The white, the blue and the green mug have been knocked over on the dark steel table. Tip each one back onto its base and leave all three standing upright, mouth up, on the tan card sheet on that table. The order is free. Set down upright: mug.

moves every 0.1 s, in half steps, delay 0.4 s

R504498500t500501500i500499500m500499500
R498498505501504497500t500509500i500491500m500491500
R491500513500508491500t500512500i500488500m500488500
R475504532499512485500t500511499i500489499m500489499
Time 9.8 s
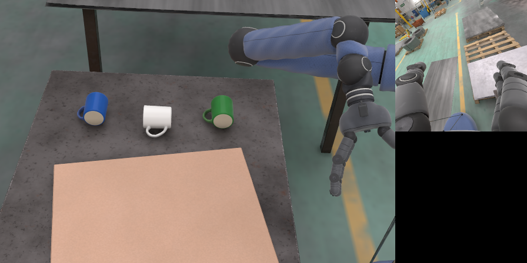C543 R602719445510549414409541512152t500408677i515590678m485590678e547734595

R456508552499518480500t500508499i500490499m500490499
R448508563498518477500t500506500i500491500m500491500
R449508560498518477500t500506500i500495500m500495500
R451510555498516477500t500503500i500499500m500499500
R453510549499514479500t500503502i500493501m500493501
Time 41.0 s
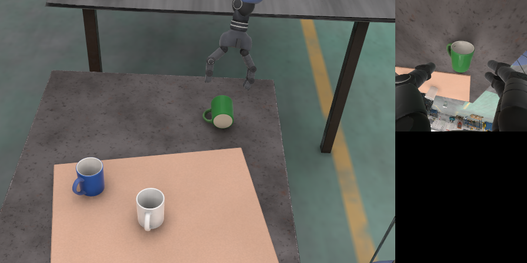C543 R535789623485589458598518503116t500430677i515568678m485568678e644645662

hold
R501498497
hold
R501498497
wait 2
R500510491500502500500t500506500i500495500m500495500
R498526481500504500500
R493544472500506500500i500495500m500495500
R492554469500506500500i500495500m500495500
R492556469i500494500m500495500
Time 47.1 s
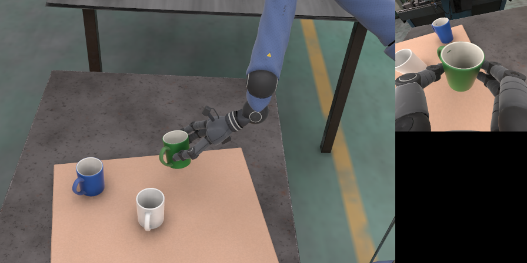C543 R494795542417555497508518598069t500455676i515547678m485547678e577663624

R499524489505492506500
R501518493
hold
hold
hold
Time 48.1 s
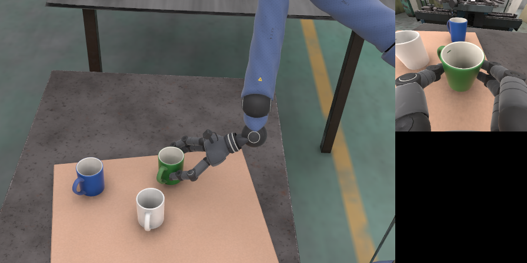C543 R491804535410543491491501600069t500455676i515546678m485547678e568673618

R504500500499500498500
R504504498
R504504498500500496500
R504504498
R504502498
R504504500
R503504501
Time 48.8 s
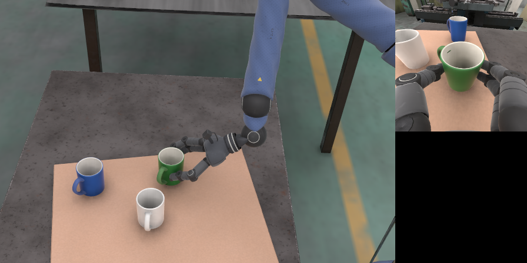C543 R491805535410543491491502600069t500455676i515546678m485547678e568673618

R502494499
hold
hold
hold
hold
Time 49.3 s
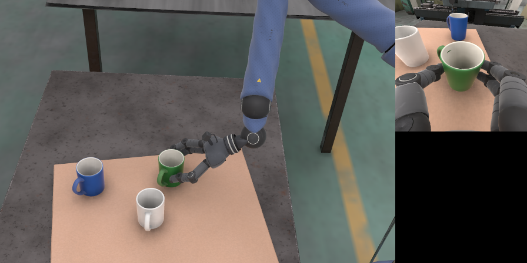C543 R491807534411545491491502600069t500455676i515546678m485547678e567675618

hold
R504496500t500524495i500481497m500480497
Rt500508499i500494499m500493499
R504494500t500499500i500501500m500501500
R504494500t500498500i500502500m500502500
Rt500497500i500503500m500503500
Rt500497500i500504500m500504500
Rt500487500i500511500m500511500
Rt500481500i500518500m500518500
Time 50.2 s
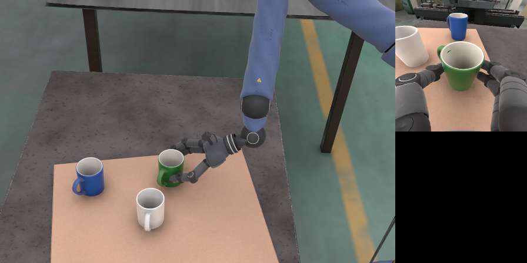C543 R491807535411545491491502600072t500453676i515547678m485548678e567674618

R504496500t500483500
R511484499499500498500t500491500i500509500
R517470498500500496500
R526452499500500491500
R534438501502500486500
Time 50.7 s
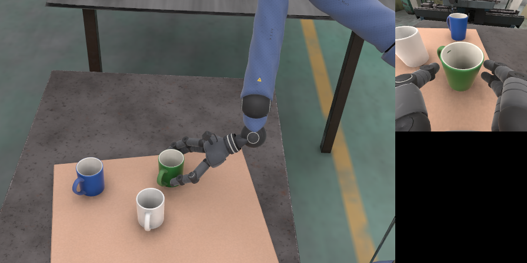C543 R491807535411545491491502600104t500436676i515563678m485563678e567674619

R539420503502502481500
R540408505503502479500
R538400504504502476500e573384481
R535400503505502473500e578390482
R526410503503502474500e572414492
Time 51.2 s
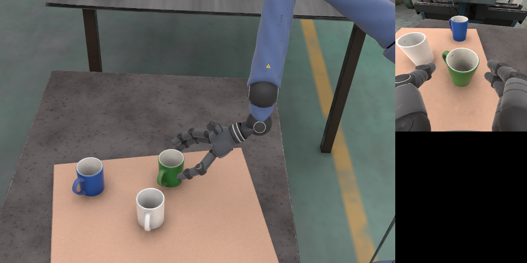C543 R497796535415552490490502599115t500431677i515568678m485568678e573665620

R517424503503502479500
R507442501503500483500
R504460498502500486500e522494518
R504476498e506512522
R503490501e499512512
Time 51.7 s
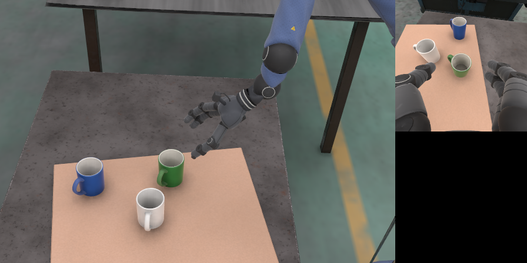C543 R505775536426567492491502600115t500431677i515568678m485568678e592637617

Re495508504
hold
hold
hold
hold
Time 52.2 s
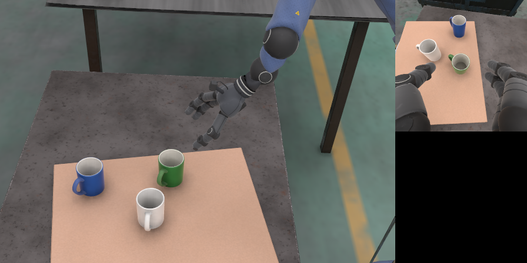C543 R506766536433574493492502600115t500431677i515568678m485568678e599633620

hold
hold
hold
hold
hold
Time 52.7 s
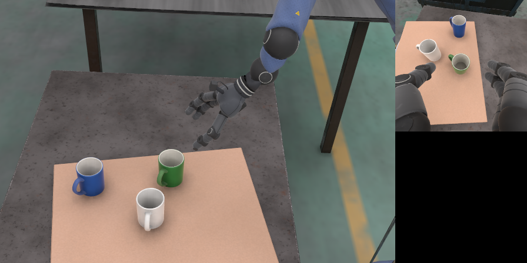C543 R506766536433574493492502600115t500431677i515568678m485568678e599633620

hold
hold
hold
hold
hold
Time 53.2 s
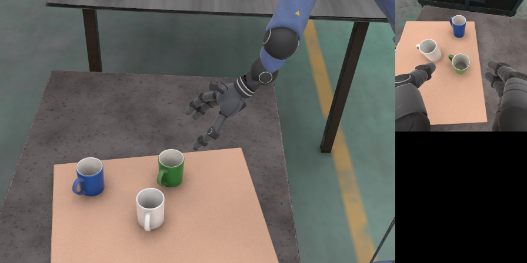C543 R506766536433574493492502600115t500431677i515568678m485568678e599633620

done
